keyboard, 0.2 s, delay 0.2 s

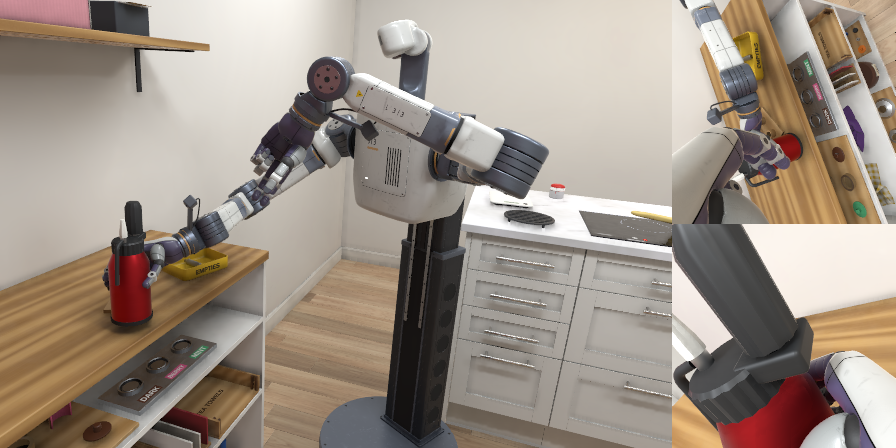R -407 437 952, -14 40 -91, -99 -1 14, 70, tips 14 5 124, 21 89 126, 4 91 125, -13 92 122, -27 89 109. L -111 207 841, -47 74 -49, 26 -41 -87, 80, tips 15 1 124, 24 -94 126, 6 -94 125, -10 -40 66, -22 -39 60. Base. Camera 546, 2 29 96, 100 -6 0

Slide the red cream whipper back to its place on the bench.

R> a15 f1 s35 q4 x15 L> x1
